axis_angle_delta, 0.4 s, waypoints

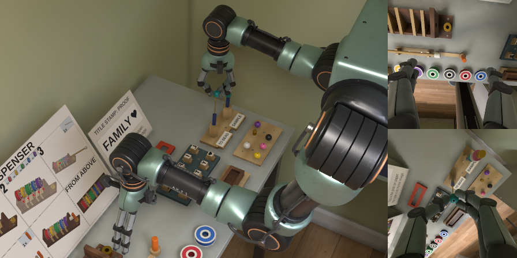R 512 -307 988, 0 0 -100, -83 -56 0, 9, tips 0 -13 145, 12 13 146, -12 14 147. L 487 175 971, 0 0 -100, 0 -100 0, 126, tips 0 75 145, 12 -74 147, -12 -74 147. Base. Camera 15 868 2127, 30 -63 -71, -89 -45 2

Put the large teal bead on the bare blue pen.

right position: 0.3 -0.1 -0.8; gripper: 0.0; thumb: 0.0 0.8 -0.3; index: 0.0 -0.5 -0.2; middle: 0.0 -0.7 -0.2
left position: 0.0 0.0 0.0
base: 0.0 0.0 0.0
